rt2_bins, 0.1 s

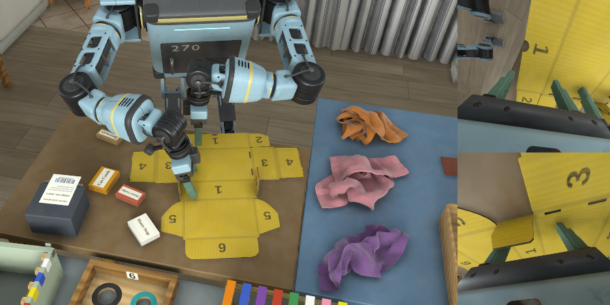R 575 -64 17, 2 26 -97, -100 7 0, 90. L 397 -36 37, 4 -4 -100, 100 -5 5, 76. Camera 1501 -100 1033, -71 10 -70, 12 99 2

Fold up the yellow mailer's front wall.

0 128 128 128 128 128 128 47 129 128 123 128 128 128 79
